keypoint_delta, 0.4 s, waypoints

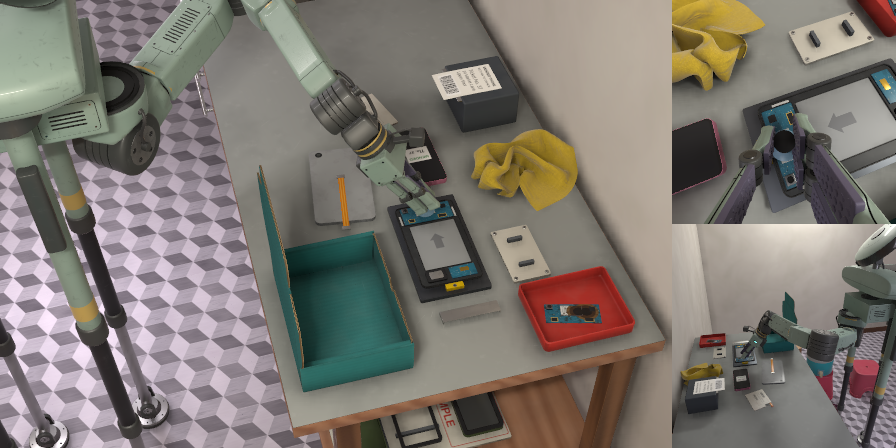R 95 1252 1214, 57 82 -6, -14 2 -99, 17. Base. Camera 1303, -3 73 68, 100 5 0

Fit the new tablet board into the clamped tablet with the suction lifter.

R489509496514487490518488524
